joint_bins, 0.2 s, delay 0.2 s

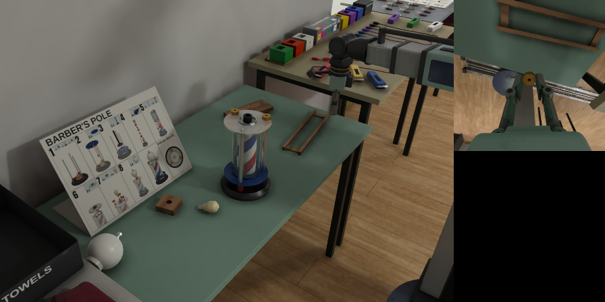R joints 102 84 68 68 0 -85 -32, -79 -579 160, -1 0 -100, -94 -34 1, 25. Torso joints 695. Base. Camera 1225 -81 893, -67 -49 -56, -59 80 0

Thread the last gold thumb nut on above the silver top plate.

114 135 130 130 128 121 112 33 128 128 128 128
